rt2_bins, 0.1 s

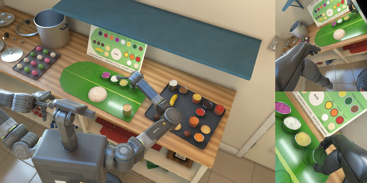R 628 -202 61, 1 0 -100, 100 7 1, 48, tips 15 15 124, 24 78 125, 6 78 125, -10 43 56, -22 42 51. L 225 158 324, 0 0 -100, -100 0 0, 96, tips 15 12 123, 21 -106 124, 4 -106 125, -13 -107 122, -28 -104 102. Base. Camera -357 -304 1307, 60 5 -80, 11 -99 3

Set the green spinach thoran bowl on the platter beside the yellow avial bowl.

0 128 130 122 128 128 128 167 128 128 128 128 128 128 128 128 128 128 128 128 128 128 128 128 128 128 128 128 128 0 128 128 128 128 128 128 128 128 128 128 128 128 128 128 128 128 128 128
